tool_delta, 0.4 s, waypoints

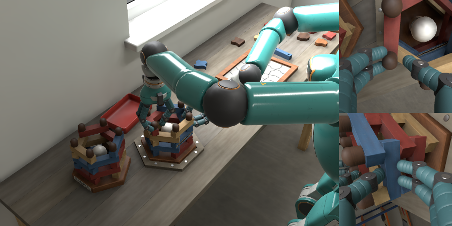R 59 824 944, -81 49 -31, 46 87 18, 15, tips 0 -22 146, 12 10 145, -12 10 145. L -42 777 869, -1 100 -1, 93 1 37, 21, tips 0 18 145, 12 -19 146, -12 -20 146. Base. Camera 924, 0 65 76, 100 0 0

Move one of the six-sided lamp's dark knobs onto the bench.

R500506515498500500485t500511497i500500501m500500501 L501496500500500500490t500493498i500506499m500507499 B500500500
